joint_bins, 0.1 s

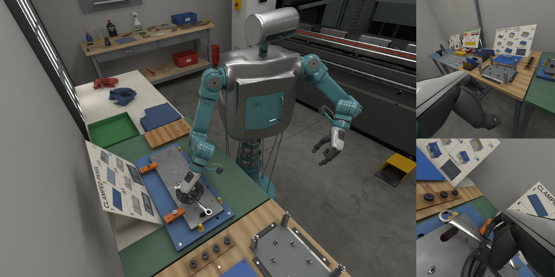R joints 15 21 7 114 -10 -102 49, 442 -435 70, 3 0 -100, 50 -86 1, 4, tips 18 32 108, 20 58 109, 6 44 63. L joints 37 41 -31 126 53 -75 53, 441 114 173, -10 -49 -87, -98 19 1, 37, tips 15 -11 124, 15 -82 126, 6 -44 74. Torso joints 365. Base. Camera 962 -417 828, -75 11 -65, 20 98 -7

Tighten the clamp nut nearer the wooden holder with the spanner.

117 127 135 140 123 120 135 0 128 128 128 128 128 128 128 128 128 128 128 128 128 128 128 128 99 128 128 128 128 128 128 128 128 128 128 128 128 128
